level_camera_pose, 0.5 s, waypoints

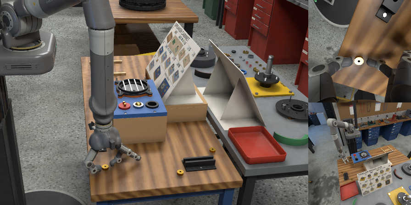R -140 885 1133, 2 100 2, 82 -3 57, 35, tips 0 -30 158, 30 122 160, 0 28 160, -30 125 157. Base. Camera 1694, 2 47 88, 100 -5 0
R465721533502600502582497557035t500500500i500500500m500500500r500500500 B500500500

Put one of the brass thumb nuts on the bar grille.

R465722533502600501582497558034t500503500i500504496m500498500
